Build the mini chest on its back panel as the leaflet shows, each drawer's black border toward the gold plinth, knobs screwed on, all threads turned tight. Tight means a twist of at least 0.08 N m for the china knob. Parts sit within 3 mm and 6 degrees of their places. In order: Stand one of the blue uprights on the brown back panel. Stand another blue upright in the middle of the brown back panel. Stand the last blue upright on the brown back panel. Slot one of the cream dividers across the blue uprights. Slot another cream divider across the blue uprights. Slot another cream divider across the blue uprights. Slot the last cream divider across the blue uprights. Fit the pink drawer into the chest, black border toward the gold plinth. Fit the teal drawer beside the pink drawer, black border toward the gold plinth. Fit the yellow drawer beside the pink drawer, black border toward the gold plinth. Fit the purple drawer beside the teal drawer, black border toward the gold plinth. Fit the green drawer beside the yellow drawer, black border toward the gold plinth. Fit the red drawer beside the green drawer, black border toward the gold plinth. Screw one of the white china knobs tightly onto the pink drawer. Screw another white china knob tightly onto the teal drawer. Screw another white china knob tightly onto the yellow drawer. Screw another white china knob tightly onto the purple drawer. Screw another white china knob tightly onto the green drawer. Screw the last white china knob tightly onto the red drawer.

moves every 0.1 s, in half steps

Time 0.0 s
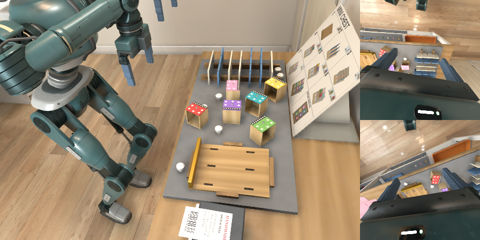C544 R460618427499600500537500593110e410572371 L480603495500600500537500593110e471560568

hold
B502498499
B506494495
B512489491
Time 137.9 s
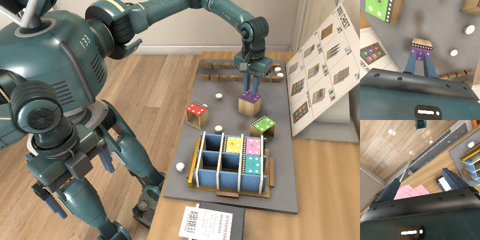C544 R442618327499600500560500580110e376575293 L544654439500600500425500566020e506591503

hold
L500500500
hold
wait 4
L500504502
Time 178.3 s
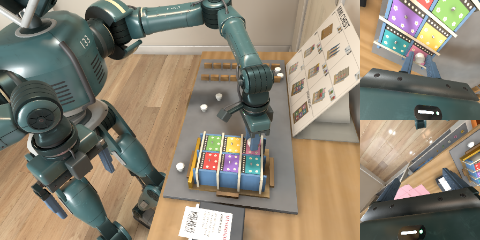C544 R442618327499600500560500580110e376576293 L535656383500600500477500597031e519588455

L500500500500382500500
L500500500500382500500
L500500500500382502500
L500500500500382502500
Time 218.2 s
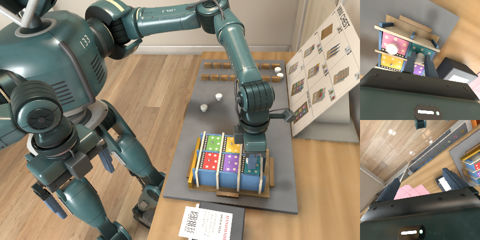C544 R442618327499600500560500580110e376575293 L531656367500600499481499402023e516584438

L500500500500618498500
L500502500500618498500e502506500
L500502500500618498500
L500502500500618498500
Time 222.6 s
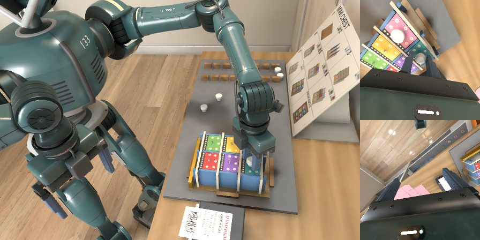C544 R442618327499600500560500580110e376576293 L531656367500600499550499414031e516582438

L500498500500382502500
L500500500500408500485
L500500500500456500500
hold
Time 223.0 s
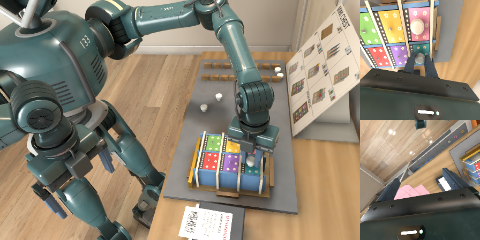C544 R442618327499600500560500580110e376576293 L531656367500600500587499451024e515580437

hold
L500500500
L500500500500500500500
L500500500500500500490
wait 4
L500500500500550500500
L500500500500598498500
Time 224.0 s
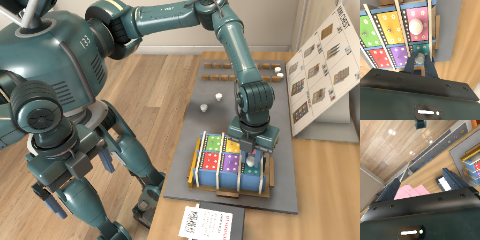C544 R442618327499600500560500580110e376576293 L531656367500600500585500447023e515581437

L500500500500616498500
L500500500500618498500
L500502500502618498500
L500502500502618498500
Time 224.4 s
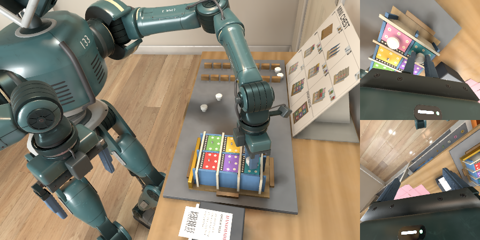C544 R442618327499600500560500580110e376576293 L531656367500600499503499400023e516583438

L500502500500618498500
L500502500500618498500e502506500
L500502500500618498500
L500502500500618498500
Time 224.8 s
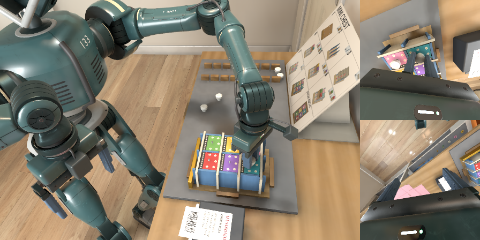C544 R442618327499600500560500580110e376576293 L531656367500600499424500435023e516585439

L502502500500618498500
L502502498500618498500
L500502498500618498500
L500502498500618498500e500504502
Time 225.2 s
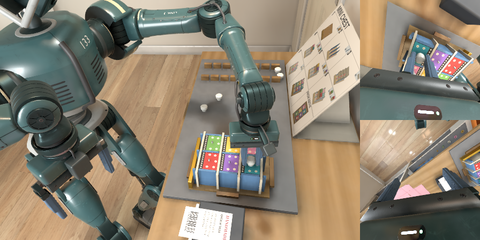C544 R442618327499600500560500580110e376576293 L531656367500600500402500518023e517588439

L500502500500618498500
L500502500498618498500
L502502500498620498500
L502502498500620498500
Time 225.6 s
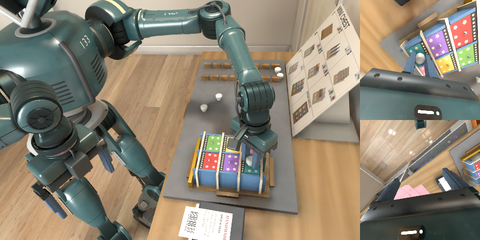C544 R442618327499600500560500580110e376576293 L531656367499600499452500588023e517589439

L502502498500618498500e499500496
L500502498500618498500
L500502498498618498500
L500502498498618498500
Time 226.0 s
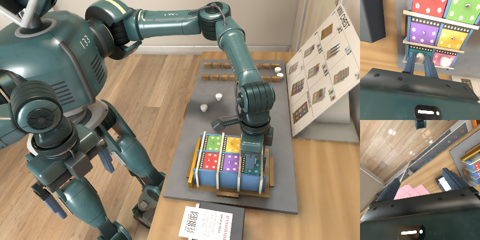C544 R442618327499600500560500580110e376576293 L531656367500600500538500593023e517589439

L500502498498618498500
L500502498500610500510
L500502498500570500508
hold
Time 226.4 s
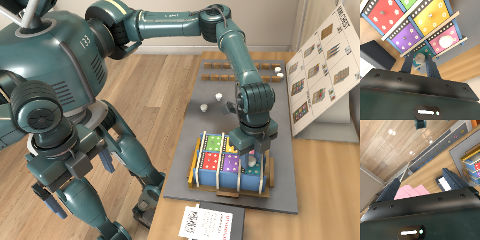C544 R442618327499600500560500580110e376576293 L531657367500600500590500543031e517591439

hold
L500500500498492500500
L500500500500450500500
L500500500500406502500e499492496
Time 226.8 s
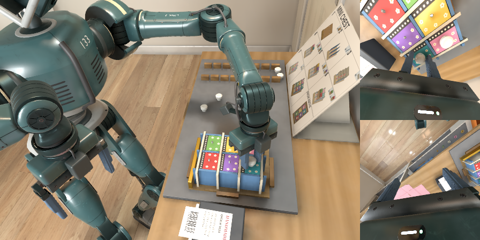C544 R442618327499600500560500580110e376576293 L531657367500600500583500555031e517591439

L500500500500386502500
L500500500498382502500
L500500500498382502500
L500500500500382502500
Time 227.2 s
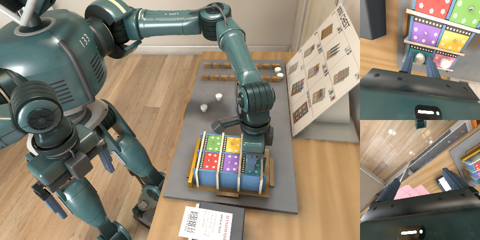C544 R442618327499600500560500580110e376575293 L531657367499600499522501598031e517590439

L500500500500382502500e498488500
L500500500500382502500
L500498500500382502500
L500500500500382502500
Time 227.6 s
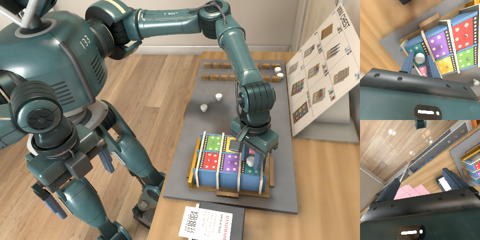C544 R442618327499600500560500580110e376576293 L531657367499600499430500571031e517588439

L500500500500382500500
L500500498500382500500
L500500498498382502500
L500500500498382502500e498486502
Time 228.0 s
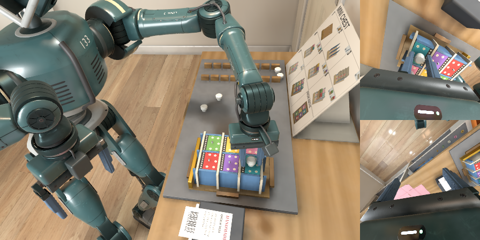C544 R442618327499600500560500580110e376576293 L531657367500600499400500490031e517587439

L500500502500384502500
L500500500500382502500
L502500500500382502500
L500500500500382502500
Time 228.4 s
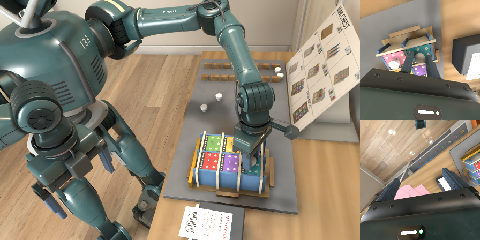C544 R442618327499600500560500580110e376576293 L531657367500600499445499417031e516585438

L500500500500382502500
L500500500500382500500
L500500500500382500500
L500500500500382502500e495484495
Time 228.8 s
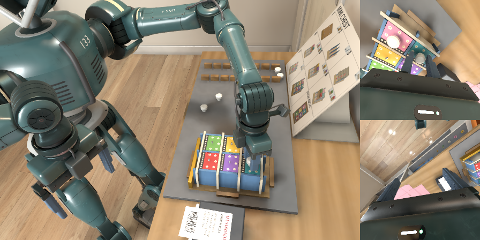C544 R442618327499600500560500580110e376576293 L531657367501600499530499405031e516583438

L500498500498382502500
L500498500500390502485
L500500500500432502500
L500500500500476500500
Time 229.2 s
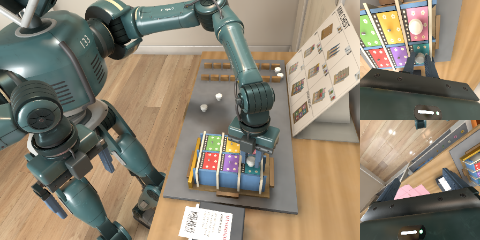C544 R442618327499600500560500580110e376575293 L531657367500600500585500447025e515581437

hold
L500500500500508500500
L500500500500550500500
L500500500500594498490
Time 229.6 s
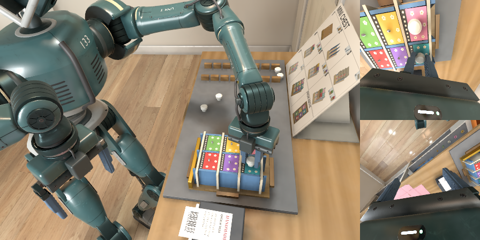C544 R442618327499600500560500580110e376575293 L531657367500600500578500438024e515581437

L500500500500614498500
L500502500500618498500
L500502500500618498500
L500502500500618498500
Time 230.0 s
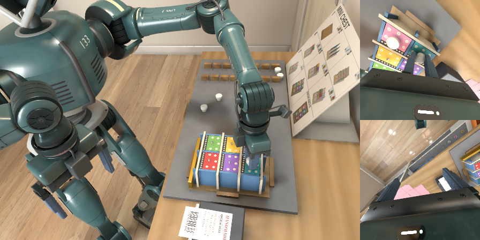C544 R442618327499600500560500580110e376575293 L531657367500600499503499400023e516584438

L502502500500618498500e501502504
L502502500500618498500
L500502500500618498500
L500502500500618498500
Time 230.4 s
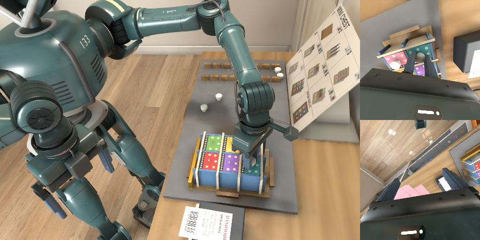C544 R442618327499600500560500580110e376575293 L531657367500600500424500435023e516585438

L500502498500618498500
L500502498500618498500
L500502500498618498500
L500502500498618498500
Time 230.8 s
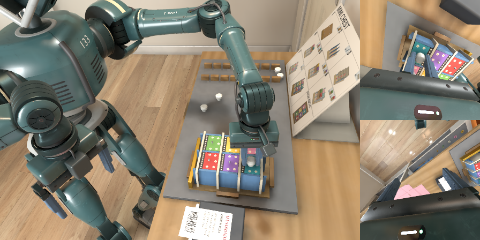C544 R442618327499600500560500580110e376575293 L531657367500600499402500518023e517587439

L500502498500618498500e500502500
L500502498500618498500
L500502498500618498500
L500502498500618498500
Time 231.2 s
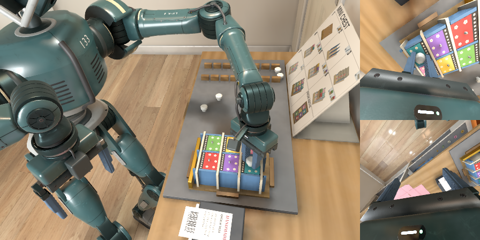C544 R442618327499600500560500580110e376575293 L531657367500600500452500588023e517588439

L500502498500618500500
L500502498498618500500
L500502498498620498500
L498502498498620498500e501498504
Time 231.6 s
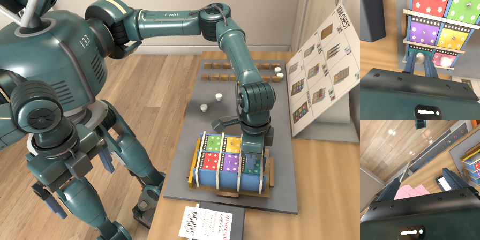C544 R442618327499600500560500580110e376575293 L531657367500600500538500593023e517590439

L498502498500618498500
L498504498500610500510
L500504498500570500508
hold
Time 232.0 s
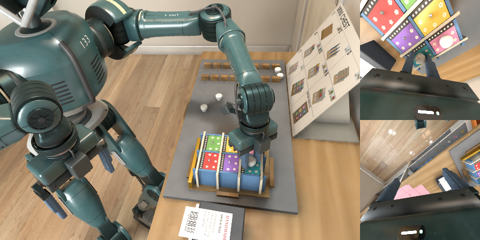C544 R442618327499600500560500580110e376575293 L531657367500600500590500543032e517590439

L500498500
hold
hold
hold
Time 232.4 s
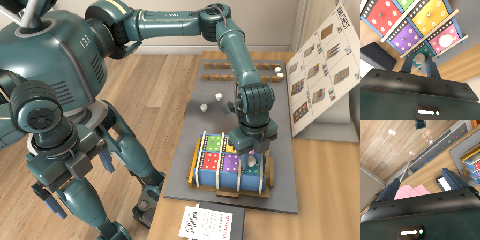C544 R442618327499600500560500580110e376575293 L531657367500600500591500542031e517590439

L500500500500452502500
L500500500498402502500
L500500500498384502500
L500500500500382502500
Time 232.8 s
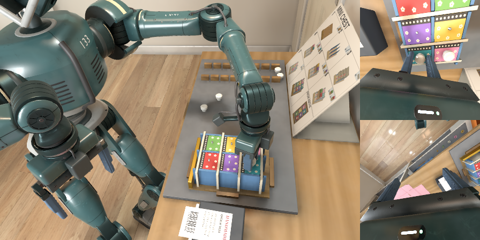C544 R442618327499600500560500580110e376575293 L531657367500600499553501585031e517590439

L500500500500382502500e499490494
L500500500500382502500
L500500500500382502500
L500500500500382502500
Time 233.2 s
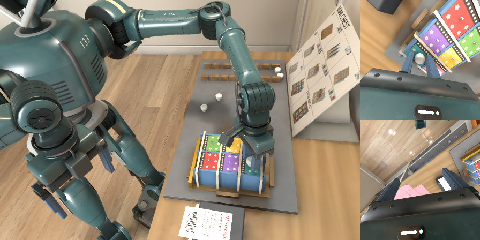C544 R442618327499600500560500580110e376575293 L531657367499600499457500590031e517589439

L500500500500382500500
L500500500500382500500
L500500500498382502500
L500500500498382502500e499488496
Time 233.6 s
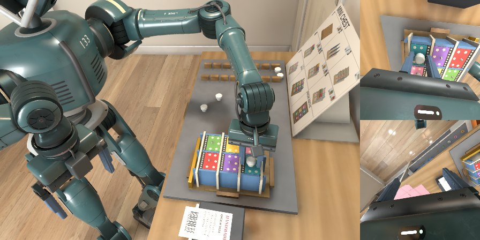C544 R442618327499600500560500580110e376575293 L531657367500600499403500524031e517588439

L500500500500382502500
L500500500500382502500
L500500500500382502500
L500500500500382502500
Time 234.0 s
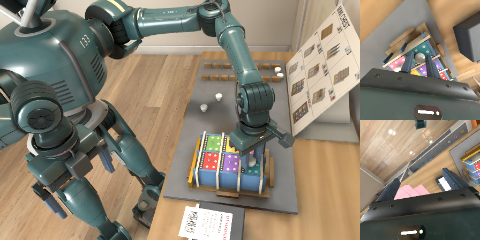C544 R442618327499600500560500580110e376575293 L531657367500600499421499439031e517586439

L500500500500382500500
L500500500500382500500
L500500500498382502500e498486496
L502500500498382502500
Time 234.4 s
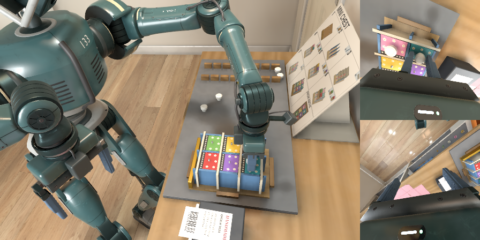C544 R442618327499600500560500580110e376575293 L531657367500600499497499400031e516584438

L502498500500382502500
L500500500500382502500
L500500500500382502500
L500500500500390502485
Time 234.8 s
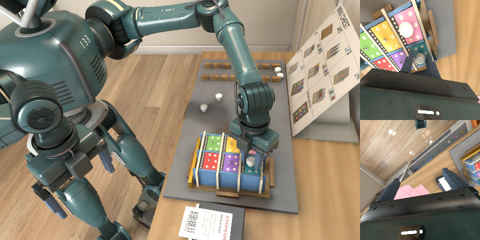C544 R442618327499600500560500580110e376575293 L531657367500600499575499434031e516582437

L500500500500432500500
L498500500500476500500
hold
L500500500
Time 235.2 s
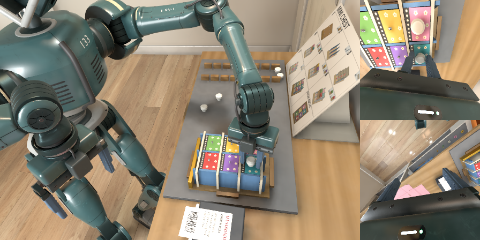C544 R442618327499600500560500580110e376575293 L531657367500600500587500451029e515581437

hold
hold
hold
L500500500500508500500
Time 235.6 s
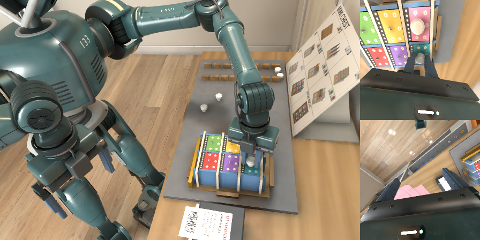C544 R442618327499600500560500580110e376575293 L531657367500600500587500450024e515581437

L500500500500550500490
L500500500500594498500
L500500500500614498500
L500500500500618498500
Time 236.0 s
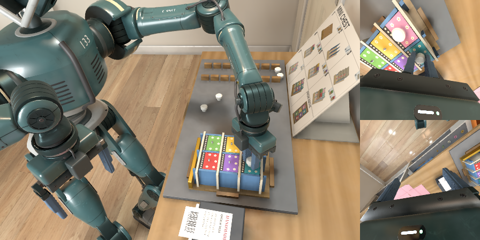C544 R442618327499600500560500580110e376575293 L531657367500600499535499406023e516583438

L502500500500618498500e501502504
L500502500500618498500
L500502500500618498500
L500502500500618498500
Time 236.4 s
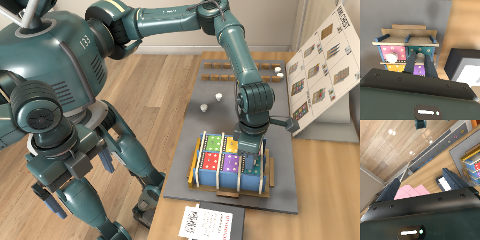C544 R442618327499600500560500580110e376576293 L531657367500600499450499414023e516585438

L500502500500618498500
L500502498500618498500
L500502498498618498500
L500502498498618498500
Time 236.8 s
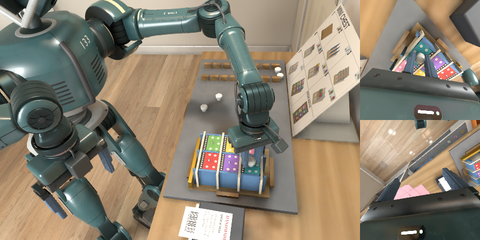C544 R442618327499600500560500580110e376576293 L531657367500600499401500485023e517587439

L500502500500618498500e501500504
L500502500500618498500
L500502498500618500500
L500502498500618500500
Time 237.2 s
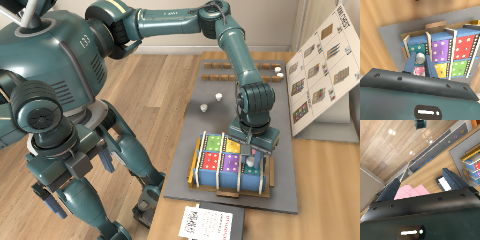C544 R442618327499600500560500580110e376575293 L531657367499600500426500567023e517588439

L500502498500620498500
L500502500498618498500
L500502500498618498500
L500502498500620498500
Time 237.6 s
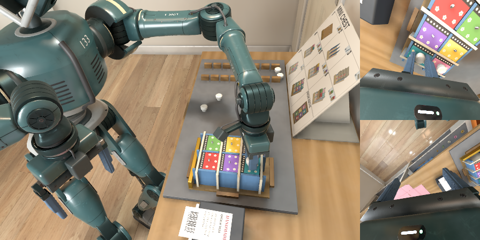C544 R442618327499600500560500580110e376575293 L531657367500600499504501600024e517590439

L500502500502622498500e499502496
L500502500500618498500
L500500500500600500500
L500500500500580500500
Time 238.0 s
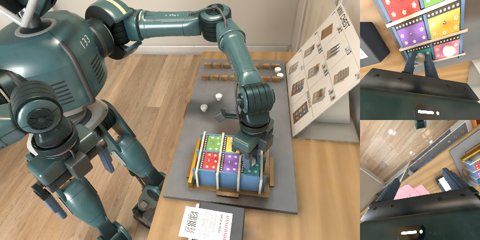C544 R442618327499600500560500580110e376575293 L531657367500600500574501568024e517591439

L500500500500558498500
L500500500500542498500
L500500500500528500500
L500500500500518500500
